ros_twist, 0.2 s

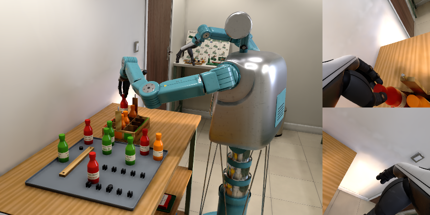R 493 -244 323, 0 0 -100, 100 0 0, 96, tips 15 -12 123, 21 106 124, 4 106 125. L 622 194 187, 1 1 -100, -87 48 -1, 16, tips 15 -30 124, 22 -61 125, 4 -62 125. Base. Camera -379 1369 664, 51 -79 -33, -83 -55 4

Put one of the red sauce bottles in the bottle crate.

right_twist: {linear: {x: 0.000, y: 0.000, z: 0.000}, angular: {x: 0.00, y: 0.00, z: 0.00}}
right_gripper: {position: 0.096}
right_thumb: {thumb_x: 0.000, thumb_y: 0.000, thumb_z: 0.000}
right_index: {index_x: 0.000, index_y: 0.000, index_z: 0.000}
right_middle: {middle_x: 0.000, middle_y: 0.000, middle_z: 0.000}
left_twist: {linear: {x: -0.001, y: -0.002, z: -0.135}, angular: {x: 0.00, y: 0.00, z: 0.00}}
left_gripper: {position: 0.001}
left_thumb: {thumb_x: 0.000, thumb_y: 0.000, thumb_z: 0.000}
left_index: {index_x: 0.000, index_y: 0.000, index_z: 0.000}
left_middle: {middle_x: 0.000, middle_y: 0.000, middle_z: 0.000}
cmd_vel: {linear: {x: 0.000, y: 0.000}, angular: {z: 0.00}}
